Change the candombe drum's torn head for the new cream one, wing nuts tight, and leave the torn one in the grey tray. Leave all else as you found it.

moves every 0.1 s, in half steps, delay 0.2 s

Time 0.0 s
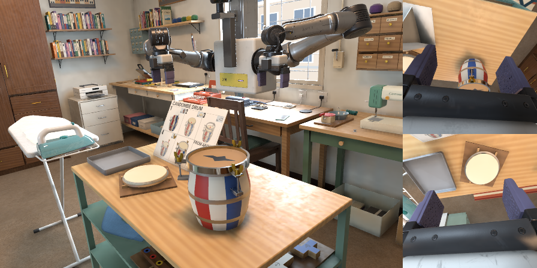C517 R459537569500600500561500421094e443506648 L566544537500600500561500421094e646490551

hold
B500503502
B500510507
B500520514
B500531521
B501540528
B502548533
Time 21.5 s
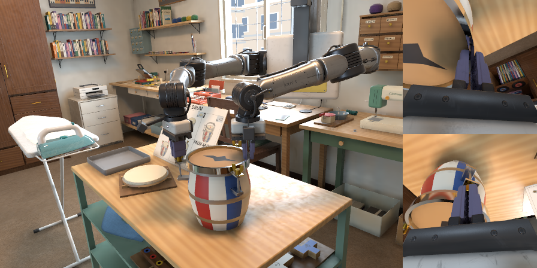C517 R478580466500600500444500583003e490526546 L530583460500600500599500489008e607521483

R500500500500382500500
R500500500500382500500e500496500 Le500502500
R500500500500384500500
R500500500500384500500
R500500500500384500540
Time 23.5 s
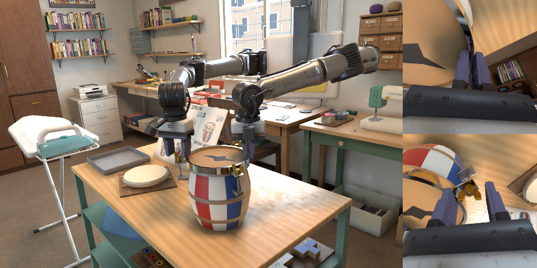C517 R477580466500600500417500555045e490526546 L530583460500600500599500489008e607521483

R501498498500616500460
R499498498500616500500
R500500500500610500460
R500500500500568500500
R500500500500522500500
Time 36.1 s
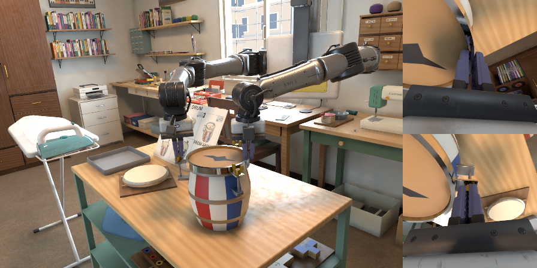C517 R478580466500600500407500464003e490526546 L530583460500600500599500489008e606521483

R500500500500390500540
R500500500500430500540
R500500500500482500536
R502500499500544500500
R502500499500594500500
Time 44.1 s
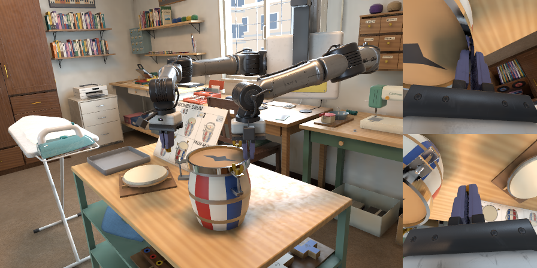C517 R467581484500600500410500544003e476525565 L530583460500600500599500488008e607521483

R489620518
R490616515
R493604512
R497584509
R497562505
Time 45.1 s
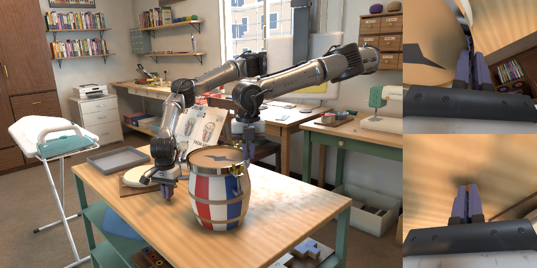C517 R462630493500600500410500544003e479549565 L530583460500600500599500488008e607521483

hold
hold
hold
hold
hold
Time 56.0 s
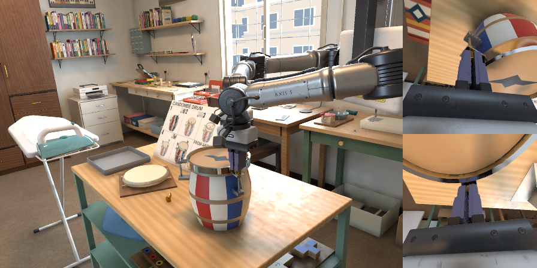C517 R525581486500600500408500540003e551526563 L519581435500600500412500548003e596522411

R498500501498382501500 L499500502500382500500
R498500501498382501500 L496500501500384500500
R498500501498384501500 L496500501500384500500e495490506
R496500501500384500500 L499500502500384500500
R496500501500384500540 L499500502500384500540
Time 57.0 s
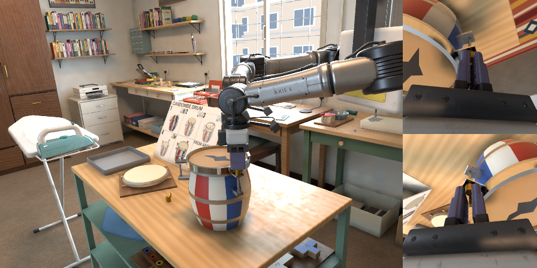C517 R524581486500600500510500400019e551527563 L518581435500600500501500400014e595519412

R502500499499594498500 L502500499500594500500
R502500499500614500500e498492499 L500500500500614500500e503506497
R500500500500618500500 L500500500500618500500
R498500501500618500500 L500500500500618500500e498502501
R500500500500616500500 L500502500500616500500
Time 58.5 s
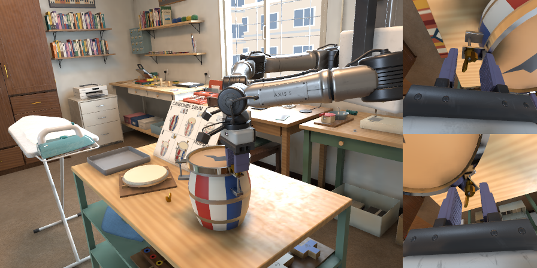C517 R525581486500600499469501595026e551525563 L519581435500600500477500597032e596523411

hold
R500500500500500500500
hold
hold
R500500500500450500500 L500500500500452500500
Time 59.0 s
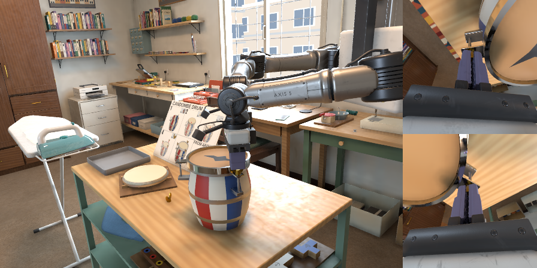C517 R525581486500600499488501599003e551524563 L519581435500600500497500600003e596523411

R500500500500402500500 L500500500500402500500e502496499
R501500502500386500500 L500500500500384500500
R499500502500384500500 L500500500500384500500e502494499
R499500502500382500500 L500500500500384500500
R499500502500382500500 L500500500500384500500e497490503
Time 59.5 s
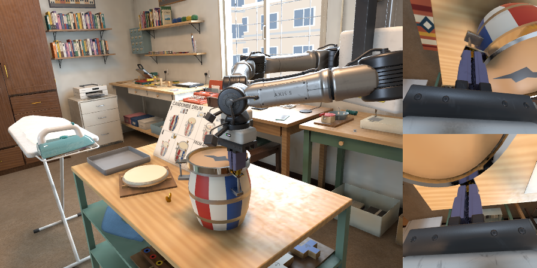C517 R525581486500600499420500559003e551525563 L519581435500600500425500566003e596523411

R499500502500384500500 L498500501500382500500
R499500502501384502500 L498500501500382500500
R499500502501384502500 L498500501500384500500e497492503
R497500503500384500500 L498500501500384500500
R496500501500382500500 L498500501500382500500
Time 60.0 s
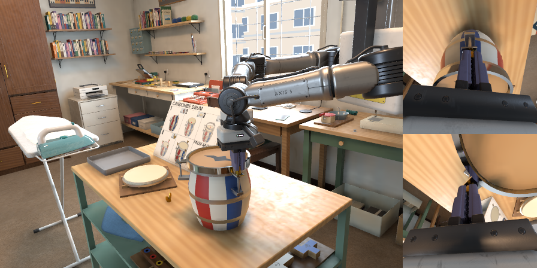C517 R525581486500600499411500454003e551527563 L519580435500600500407500462003e596521411

R498500501501384502540 L498500501500382500540e497494503
R498500501501384502540 L498500501500384500540
R496500501501390502540 L498500501500392500540
R498500501500430500536 L498500501500432500540e497496503
R502500499500482500500 L500500500500482500500
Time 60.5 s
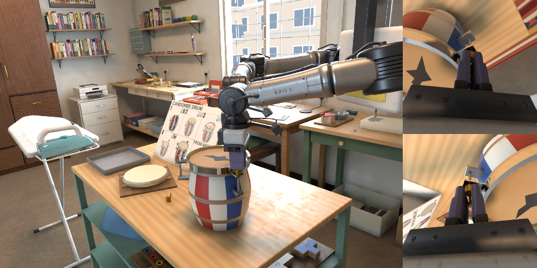C517 R525580486500600500491500400014e551527563 L519580435500600500482500402009e596519411

R502500499500544500500 L500500500500544500500
R500500500500594500500 L500500500500594500500e498502501
R500500500500614500500 L500500500500614500500
R500500500500616500500 L500500500500616500500
R500500500500618500500 L502500499500616500500e499508498
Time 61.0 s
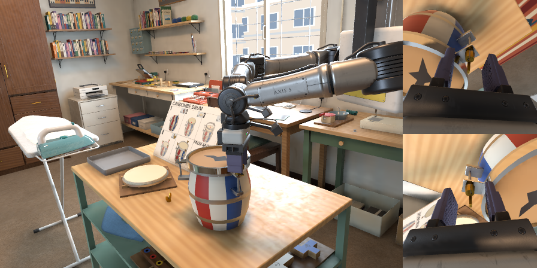C517 R525580486500600500464500407045e551527563 L519580435500600500456500410044e595519411

R500500500500618500500e499492498 L500500500500618500500
R500500500500616500500 L500500500500618500500
R500500500500618500500 L500500500500618500500
R500500500499618498500 L500500500500616500500e500506500
R500500500500616500460 L500500500501616502460
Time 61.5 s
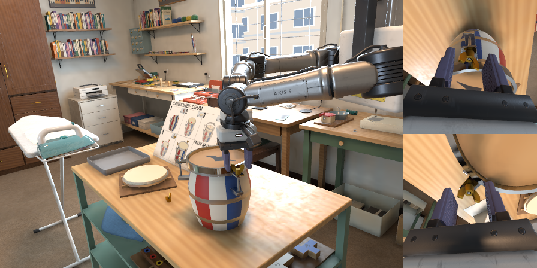C517 R524580486500600500400500491045e551526563 L519580435500600500400500501044e596521411

R500500500500616500460 L498500501501618502460e500500500
R499500498500618500460e502488499 L500500500500618500460
R500500500500618500500 L500500500500616500460
R500498500500608500500 L500500500500608500467
R500500500500564500500 L500500500500566500500
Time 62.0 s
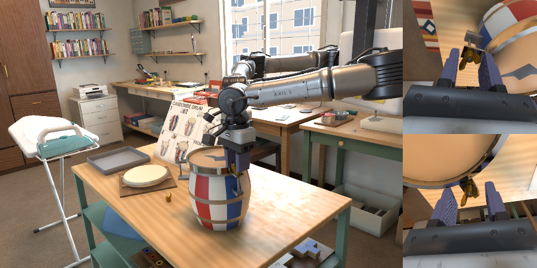C517 R524581486500600500459500591045e551524563 L519580435500600500467500594024e596523411

hold
R500500500500500500464 L498500501501498502500
R500500500500488500500 L498500501501486502500
R499500502500450500500 L498500501500450500500e499492502
R499500502500412500500 L498500501500412500500
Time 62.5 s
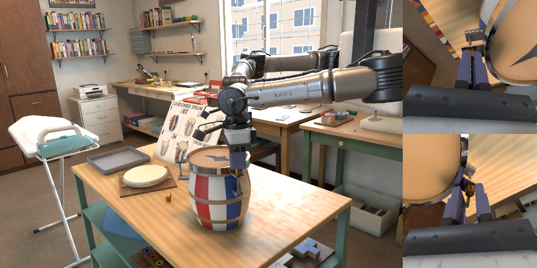C517 R525581486500600500485500599014e551524563 L519580435500600500494500600003e596524411

R499500502500392500500 L498500501500392500500
R499500502501386502500 L500500500500386500500e498492501
R499500502501382502500 L500500500500382500500
R499500502500382500500 L499500498500382500500
R499500502500382500500 L499500498500382500500e500494500
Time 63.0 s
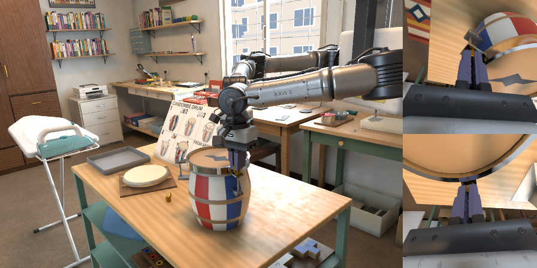C517 R525580486500600500408500540003e551525563 L519580436500600501412500548003e596522411

R499500502500384500500 L499500498500384500500
R499500502500384500500 L499500498499384498500
R498500501500382500500 L499500498499382498500e497490505
R498500501500382500500 L499500498500382500500
R498500501498382501540 L501500498500384500540
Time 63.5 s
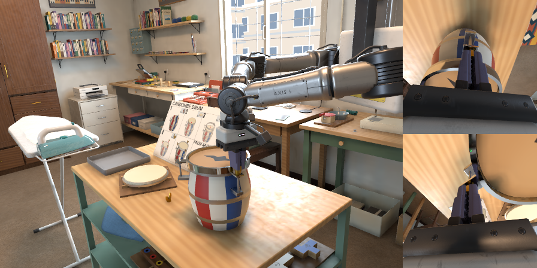C517 R525580486500600500424500436003e551526563 L518580436500600501418500442003e595520411

R500500500498382501540 L501500498499384498540e497494503
R500500500500392500540 L499500498499390498540
R500500500500432500540 L500500500500430500538
R500500500500482500540 L500500500500482500500
R500500500500544500536 L500500500500544500500e502498499
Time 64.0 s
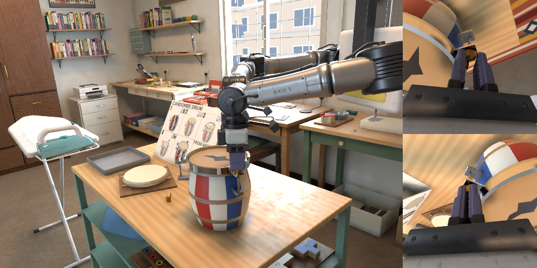C517 R525580486500600499509499400009e551527563 L519580435500600500501500400024e595519411

R500500500500594500500 L501500502500594500500
R500500500500614500500 L500500500500614500500e500504500
R500500500500616500500 L500500500500618500500
R500500500500618500500 L500498500500618500500
R500498500500618500500 L500500500500618500500e503506497
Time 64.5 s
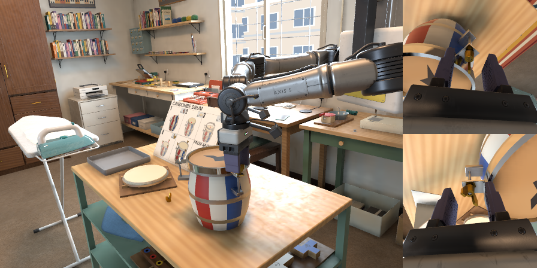C517 R525581486500600500436500423045e551527563 L519580435500600500429500430044e595520411

R500500500499616498500 L500502500500618500500
R500500500499616498500 L500500500500616500500e500502500
R500500500500618500500 L500502500500616500500
R500500500500618500460 L500498500501618502460e501502498
R500500500500616500460 L500500500501616502460
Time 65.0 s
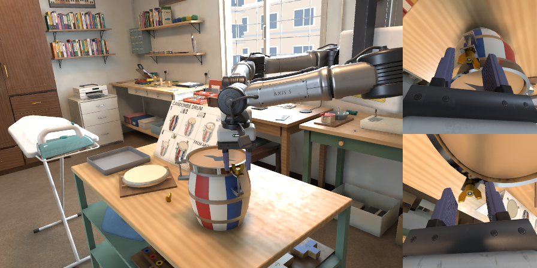C517 R524580486500600500403500525045e551526563 L519580436500600500406500533044e595522411

R500500500500616500460 L500500500500616500460
R500500500500618500500e502488499 L500500500500618500500e498500501
R500500500500610500465 L500500500500610500465
R499498498500566500500 L500498500500566500500
R500500500500522500500 L500500500500522500500
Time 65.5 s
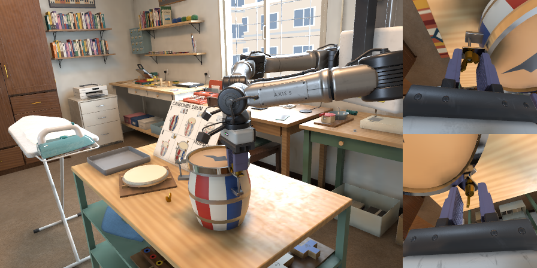C517 R524580486500600500469500595022e551525563 L519580435500600500478500597022e596523411

hold
hold
hold
hold
R500500500500450500500 L500500500500450500500
R500500500500402500500 L500500500500402500500e502496499
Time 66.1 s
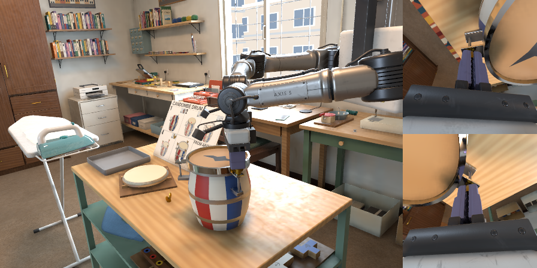C517 R524580486500600499488500599003e551524563 L519580435500600500497500600003e596523411

R500500500500386500500 L500500500500386500500
R500500500500384500500 L500500500500384500500e502494499
R500500500500382500500 L500500500500382500500
R500500500500382500500 L499500502500382500500e499494502
R500500500500384500500 L499500502500384500500
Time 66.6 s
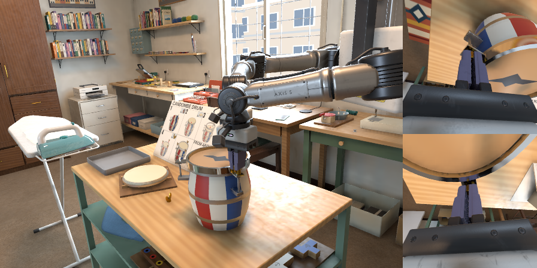C517 R524580486500600500408500540003e551525563 L519580435500600500412500548003e596522411

R500500500500384500500 L499500502500384500500e499494502
R500500500500384500500 L499500502500384500500
R500500500500384500500 L499500502500384500500e499492502
R500500500498382501500 L499500502500382500500
R500500500498382501540 L499500502500382500540e495488506
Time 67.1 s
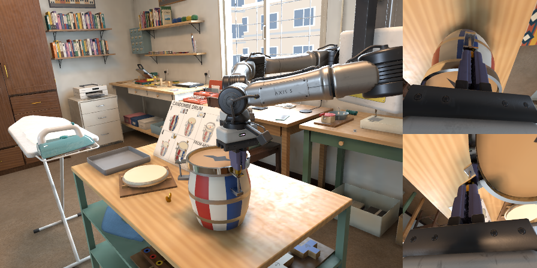C517 R525580486500600500423500436003e551526563 L519580435500600500418500442003e596521411

R498500501500384500540 L499500502500384500540
R498500501500392500540 L499500502500392500540
R498500501500430500540 L498500501502432499540
R500500500500482500537 L498500501502482499540
R500500500500544500500 L498500501500544500540e499496502
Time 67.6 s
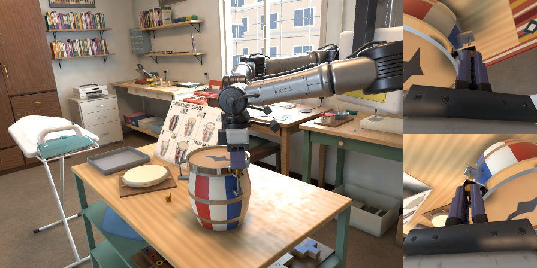C517 R524580486500600500510500400017e551527563 L519580435500600500501500400003e596519411

R501500502500594500500 L500500500500594500536
R501500502500614500500 L500500500500614500500
R500500500500616500500 L500502500500616500500e498506501
R500500500500618500500 L500500500500618500500
R500500500500618500500 L500498500500618500500
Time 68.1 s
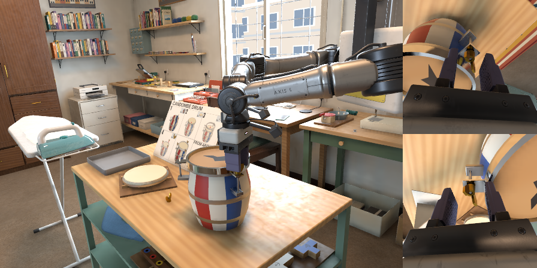C517 R525580486500600500445500417045e551527563 L519580435500600501438501422041e595520411

R500500500500616500500 L500502500500616500500e500506500
R500500500500618500500e502492499 L500500500501618502500
R500500500500618500500 L500500500501618502500
R499500498500618500460 L500500500500616500460
R500500500500616500460 L502502499500616500460e498504501
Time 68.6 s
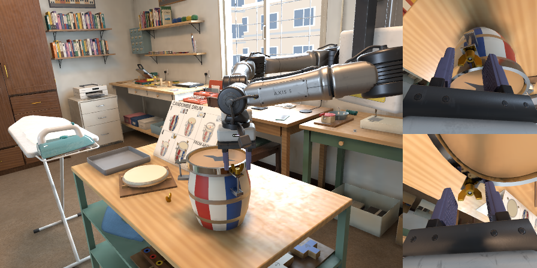C517 R525580486500600500401500514045e551526563 L518580435500600501403500523045e595521411

R500500500500616500460 L500500500501618502460
R500500500500618500500 L500498500501618502500
R500498500500610500500e500488500 L500500500500608500460e502504499
R500500500500566500464 L500500500500566500465
hold
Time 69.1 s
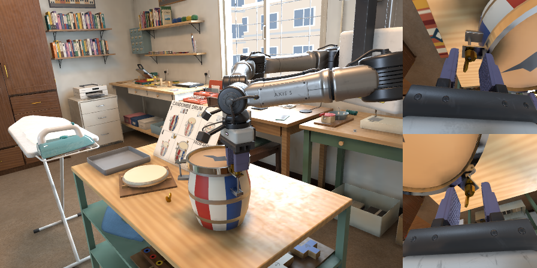C517 R525580486500600500478500598026e551524563 L519580435500600501486499599025e596523411

R500502500500498500500 L500500500500498500500
R501500502500486500500 L500500500500486500500
R501500502500450500500 L501500502500450500500
R501500502500412500500 L500500500500412500500e500496500
R501500502500392500500 L500500500500392500500
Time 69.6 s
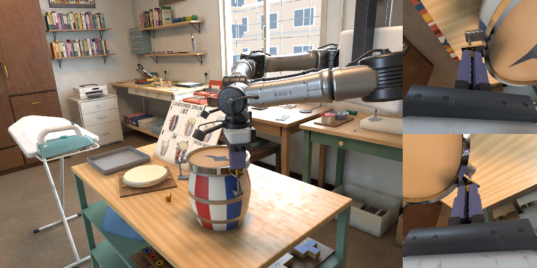C517 R524580486500600500478500597003e551524563 L519580435500600501486499599003e596523411

R501500502500386500500 L500500500500386500500e500492500
R501500502500382500500 L500500500500384500500
R501500502500382500500 L500500500499384498500
R501500502500384500500 L500500500499384498500e499490504
R501500502500384500500 L500500500500382500500
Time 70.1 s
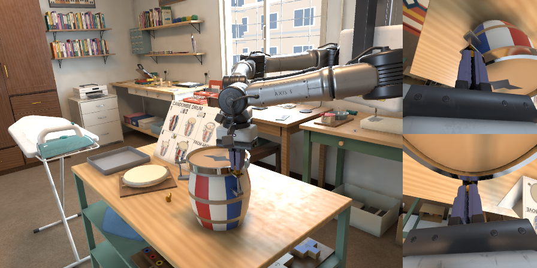C517 R525580486500600500402500519003e551525563 L519580435500600500404500528003e596522411

R501500502500384500500 L500500500500382500500
R499500502500384500500 L498500501500384500500e499492502
R499500502500382500500 L498500501500384500500
R499500502500382500540 L498500501500382500540
R498500501500384500540 L500500500500382500540e497490503
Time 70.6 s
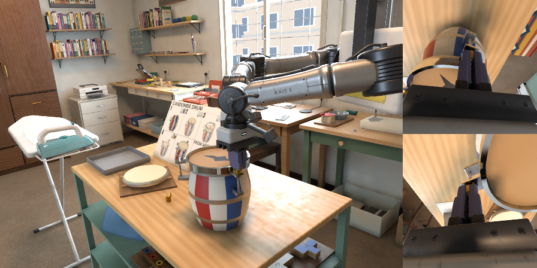C517 R525580486500600500440500420003e551527563 L519580435500600500433500426003e596520411

R498500501500392500540 L500500500500392500540
R498500501498430501540 L498500501500432500539
R500500500498480501540 L498500501500482500500
R502500499500544500533 L501500502500544500500
R500500500502594499500 L502500501500594500500e501504498
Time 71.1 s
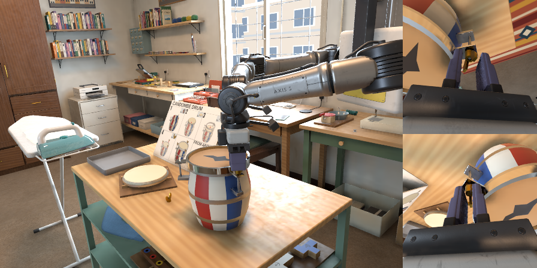C517 R524580486500600499510499401016e551527563 L518580435500600500501500400029e595519412

R500500500500614500500 L500500500500614500500
R500500500500618500500 L500500500500616500500
R500500500500618500500 L500500500500616500500e498502501
R500500500500618500500 L500500500500618500500
R500500500500616500500e499492498 L500498500500618500500
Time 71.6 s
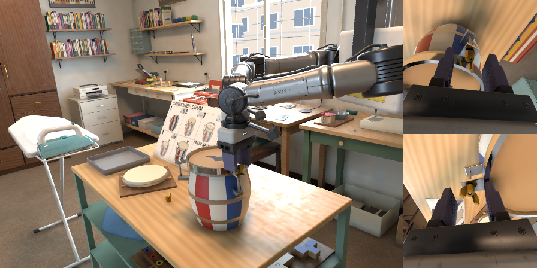C517 R525580486500600500420500440045e551527563 L519580436500600500415500447045e596520411

R500500500499616498500 L500502500500618500500
R500498500500618500500 L500500500500616500500
R500500500500618500460 L499502498500616500460e502504499
R502500499500616500460 L500500500501618502460
R500500500500616500460 L500498500501618502460
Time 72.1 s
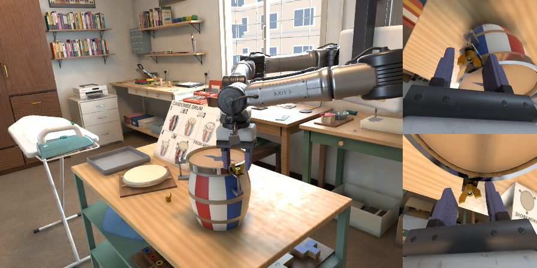C517 R524580486500600500407500536045e551526563 L519580436500600500410500543045e596522411

R500498500500616500500e500488500 L500500500500616500500e500506500
R500500500500610500463 L500500500500608500460
R500500500500568500500 L500500500500568500465
hold
R500500500500504500500
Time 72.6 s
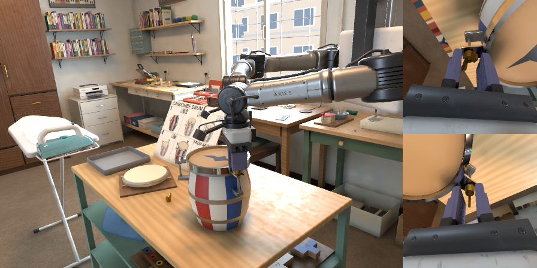C517 R525580486500600500484500599014e551524563 L519580436500600500493500600021e596524411

R500500500500500500500
L500500500500500500500
hold
hold
R500500500500450500500 L500500500500450500500e502494499
R500500500500402500500 L500500500500400500500
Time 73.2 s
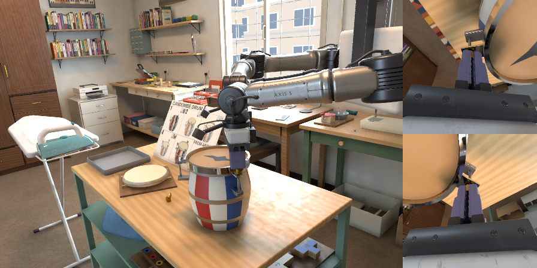C517 R525580486500600500488500599003e551524563 L519580435500600500497500600003e596524410

R500500500500386500500 L500500500500386500500e497490503
R500500500500384500500 L500500500500384500500
R500500500500382500500 L500500500500384500500
R500500500500382500500 L501500502500384500500e500494500
R499500498500384500500 L499500502500384500500
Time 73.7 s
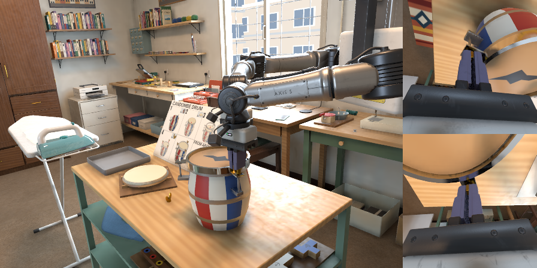C517 R525580486500600500413500550003e551526563 L519580435500600500418500557003e596522411

R499500498500384500500 L499500502500384500500e499494502
R500500500498382501500 L499500502500382500500
R500500500498384501500 L499500502500384500500e495490506
R500500500500384500500 L499500502500384500500
R500500500500382500540 L501500502502382499540
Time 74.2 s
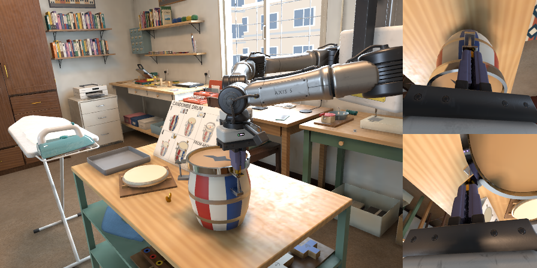C517 R524580486500600500417500444003e551526563 L519580435500600500412500452003e596520411

R500500500500382500540 L501500502502382499540e497490503
R500500500500390500540 L499500502500392500540
R501500502500432500537 L498500501500432500537
R501500502500482500500 L500500500500482500500
R500500500500544500500 L502498499500544500500
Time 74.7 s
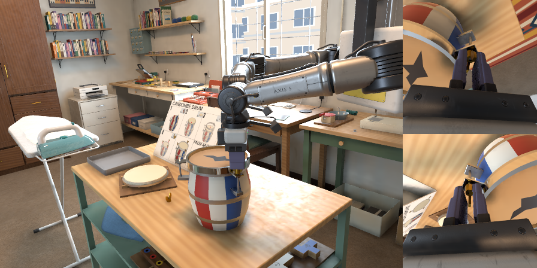C517 R524580486500600500500500400017e551527563 L518580436500600500491500400017e595519412

R499500498500594500500 L500500500500594500500
R500500500500614500500 L500500500500614500500e500502500
R500500500500618500500 L500500500500616500500
R500500500500618500500 L500500500500618500500
R500500500499616498500 L500502500500618500500e500506500
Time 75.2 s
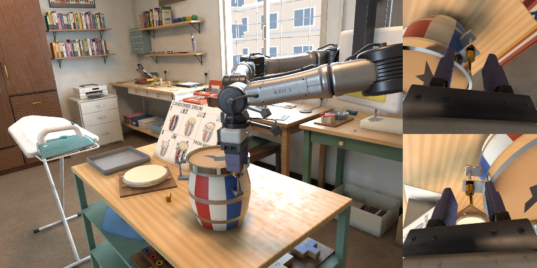C517 R524580486500600500455500411045e551527563 L519580435500600500447500415045e595520411

R500500500499616498500e498494501 L500500500500616500500
R500500500500618500500 L500498500500616500500
R500500500500618500500 L499500498500618500500
R502502499500618500460 L502502499500618500460
R500500500500616500460 L500500500501616502460e501506498
